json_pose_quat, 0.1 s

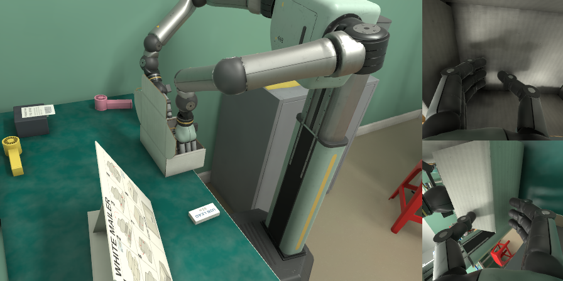R 462 -239 889, -15 71 -69, 14 -68 -72, 61, tips 0 -41 145, 23 38 147, 0 38 147, -23 38 147. L 435 -73 820, 0 1 -100, 19 -98 -1, 19, tips 0 18 144, 23 -20 146, 0 -19 146, -23 -20 146. Base. Camera 771 906 1622, -34 -75 -57, -93 34 12
{"right": {"position": [0.462, -0.239, 0.889], "rotation": [0.391, -0.914, -0.095, 0.043], "gripper": 0.061, "thumb": [0.000, -0.041, 0.145], "index": [0.023, 0.038, 0.147], "middle": [0.000, 0.038, 0.147], "ring": [-0.023, 0.038, 0.147]}, "left": {"position": [0.435, -0.073, 0.820], "rotation": [0.004, -0.995, -0.097, 0.001], "gripper": 0.019, "thumb": [0.000, 0.018, 0.144], "index": [0.023, -0.020, 0.146], "middle": [0.000, -0.019, 0.146], "ring": [-0.023, -0.020, 0.146]}, "base": [0.000, 0.000, 0.000]}

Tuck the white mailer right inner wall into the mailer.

{"right": {"position": [0.460, -0.228, 0.883], "rotation": [0.367, -0.924, -0.095, 0.041], "gripper": 0.062, "thumb": [0.000, -0.042, 0.145], "index": [0.023, 0.037, 0.147], "middle": [0.000, 0.037, 0.147], "ring": [-0.023, 0.037, 0.147]}, "left": {"position": [0.435, -0.074, 0.814], "rotation": [0.000, -0.995, -0.097, 0.002], "gripper": 0.022, "thumb": [0.000, 0.021, 0.145], "index": [0.023, -0.019, 0.147], "ring": [-0.023, -0.019, 0.146]}, "base": [0.000, 0.000, 0.001]}
